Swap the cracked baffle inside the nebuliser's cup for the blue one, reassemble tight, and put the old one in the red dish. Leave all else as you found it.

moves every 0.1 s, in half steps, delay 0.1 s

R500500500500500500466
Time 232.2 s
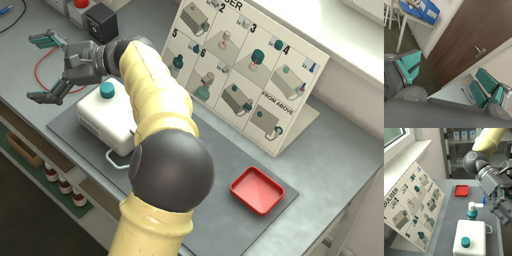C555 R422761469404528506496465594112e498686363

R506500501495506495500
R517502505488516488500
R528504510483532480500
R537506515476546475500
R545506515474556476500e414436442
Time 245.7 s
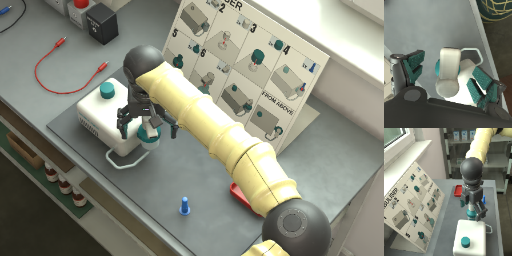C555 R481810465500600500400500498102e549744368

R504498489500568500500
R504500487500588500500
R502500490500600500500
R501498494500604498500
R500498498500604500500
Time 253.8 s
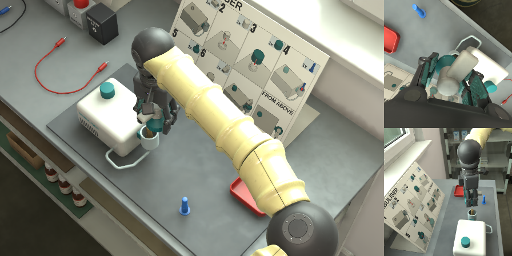C555 R488795464500600500415500552052e551736361

R576510482500594498500
R568518483500594498500
R554540486500596498500
R537564490500596498500
R519588495500596498500
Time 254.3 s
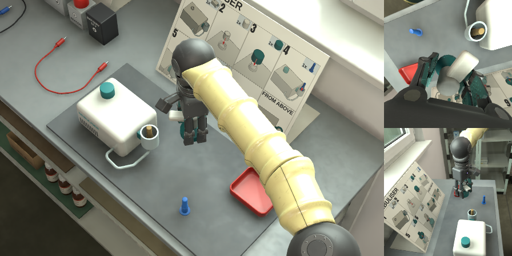C555 R507800459500600500486500599052e557732351

R506600499500596498500e503522510
R500600500502588500500
R500588500502574500500
R500564498502550500500
R498542498500524500500
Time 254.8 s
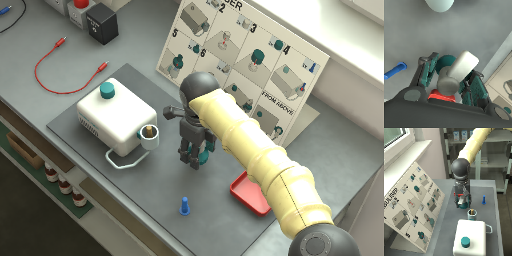C555 R510825458500600500564500577052e558737353

R500522500500508500500
R500510500
R500504500
hold
hold
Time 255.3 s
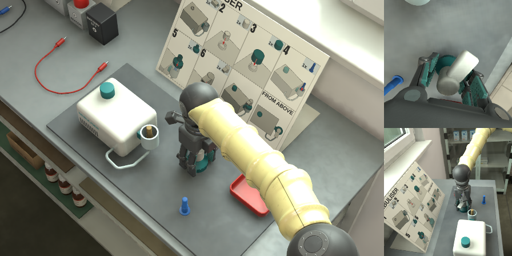C555 R510831458500600500572500569052e558739354

R500500500500500500500
hold
hold
hold
R500500500500500500526
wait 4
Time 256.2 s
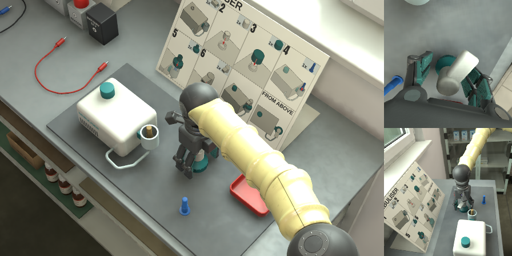C555 R510831458500600500572500569078e558739354

hold
R498492500
R498470500
R498442500
R498410500
R496396501502504500500
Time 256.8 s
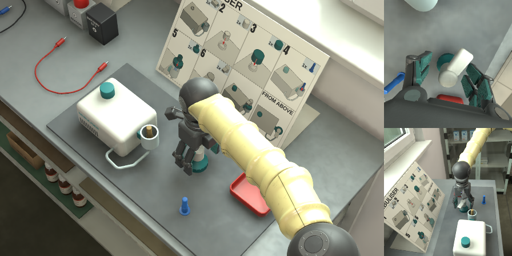C555 R510825458500600500572500569078e558736353

R488402500508510499500
R476426500518520499470
R464454500530532499500
R453474499541540502500
R447486500547544505500
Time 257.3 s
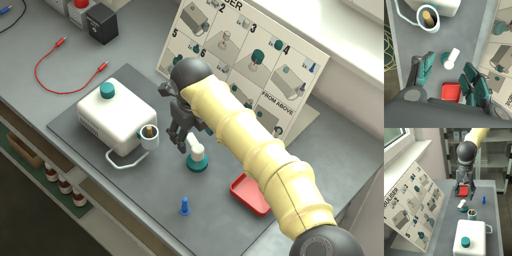C555 R505803458502599514582490557055e556723345

R445490498548544507500e497464466
R445492498546542511500
R447494498547540515500e505496483
R447494498547538519500e533548493
R447496498548536523500e548586507
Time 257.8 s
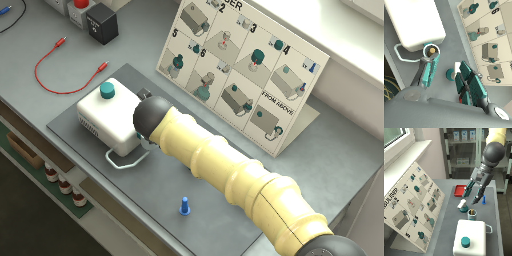C555 R491800458508585552598482513048e556715337

R455494499544530522500e530562512
R464494500535520517500e510530511
R474496500522512509500
hold
R500502500502500502500
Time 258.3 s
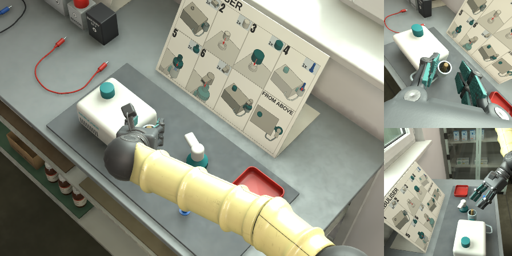C555 R480798457511564576599499486048e562727339

hold
R500500500500500500482
R501506508
R501514518
R501522530
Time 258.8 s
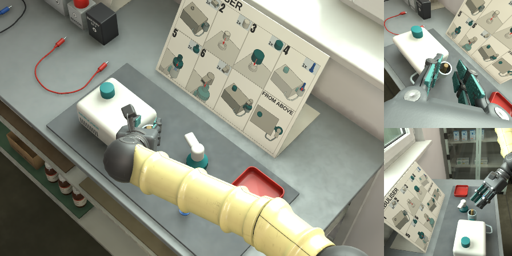C555 R480799458511564576599500486030e562728340

R502528538
R503524532
R503516518
R501504508
R498500502
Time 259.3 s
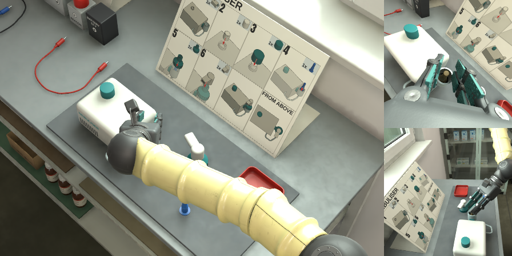C555 R481805466511564576599500486030e560732346

hold
R498500500500500500470
hold
R500500500
hold
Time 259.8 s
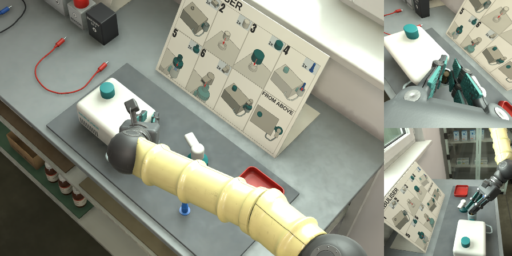C555 R481805466511564576599500486012e560733346

hold
hold
R498488500
R498474500
R500450500
R502432500
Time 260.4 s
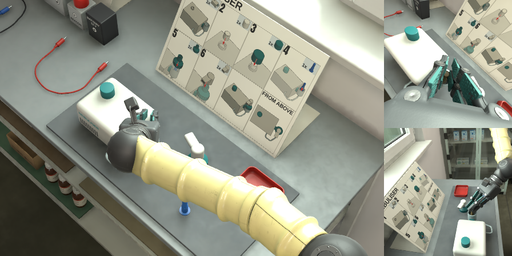C555 R481802466511564576599500486012e560731346

R513426494500502500500
R530436487498504500500
R561464474498510500500
R587494462498516500500
R606514453498518500500e543520427
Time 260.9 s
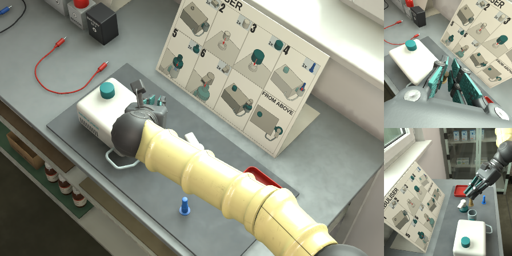C555 R488787463514565575598500482012e561722335

R614520450498520500500e543526423
R615524448498520500500e538526421
R616524450498522500500e535526422
R616524450500522498500e533526422
R612524450500520498500e527526425
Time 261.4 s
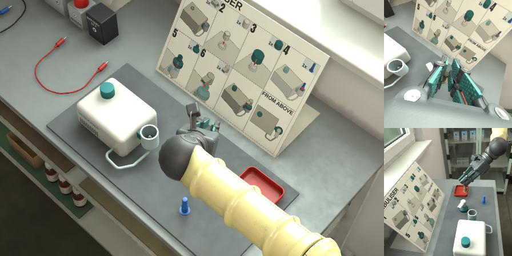C555 R518791450526566571594501465012e572729314

R604528454500518498500e526532431
R593536459500518498500
R568552469500514498500
R540560482500508500500
R519556491
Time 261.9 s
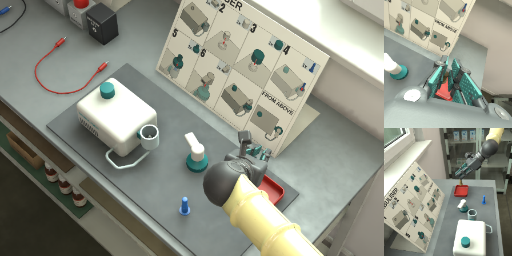C555 R544801438537565566587500451012e578737298

R506542499
R500524500
hold
hold
R498498500
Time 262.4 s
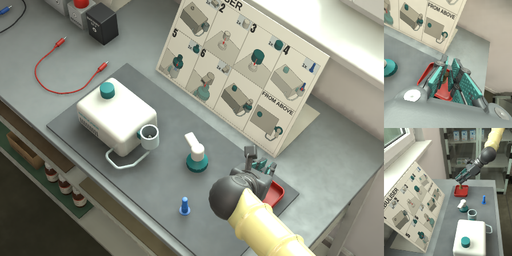C555 R547811437538565565586500449012e580742298

hold
hold
hold
R498498500
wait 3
R500506502
R498514500
R498526500
R500530500
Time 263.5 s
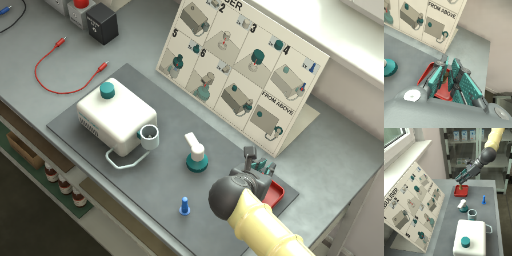C555 R547811437538565565586500449012e580743298

R500528500
R500520500
R498512500
R498506500502500498536
hold
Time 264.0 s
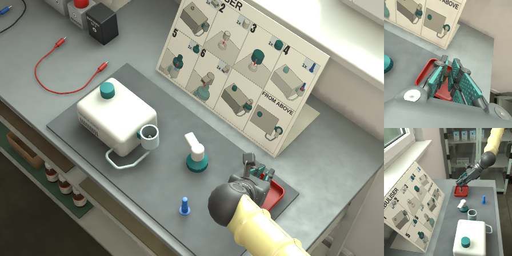C555 R546818437538565566586500449012e581746300

hold
R500500500
hold
hold
hold
R495484493
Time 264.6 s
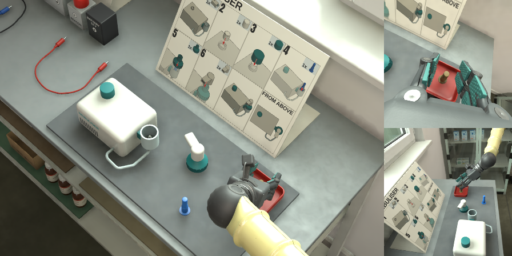C555 R546819437539564566586500449048e581746300

R487468484
R474452474498498500500
R459448468498494502500
R436466465496488503500
R416488464496482501500e498492490
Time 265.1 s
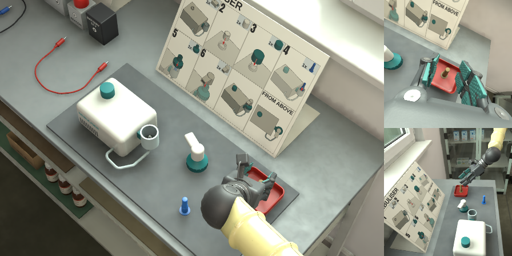C555 R541810432537565566587500451048e580741295

R402506467496476501500
R396514467496474503500
R392514466498472502500
R396514467500472500500
R417512474500478500500
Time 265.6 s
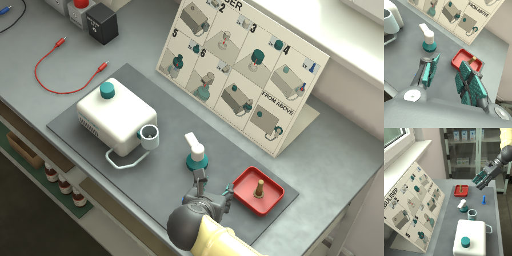C555 R515810422522567571596500471048e579740295

R443508483500486502500
R471504492498492502500
R490502498
hold
hold
